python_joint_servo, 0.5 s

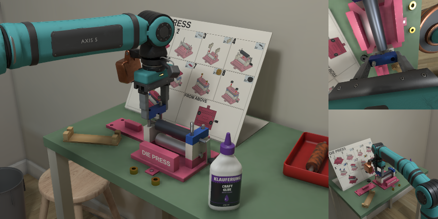R joints 28 4 88 0 88 -103, 628 -305 124, 0 0 -100, -97 26 0, 69. Camera -274 -767 578, 82 40 -41, 43 -90 -1
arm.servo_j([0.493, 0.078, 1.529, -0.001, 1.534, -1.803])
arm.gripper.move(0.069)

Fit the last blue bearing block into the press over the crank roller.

arm.servo_j([0.493, 0.077, 1.557, -0.001, 1.508, -1.803])
arm.gripper.move(0.060)
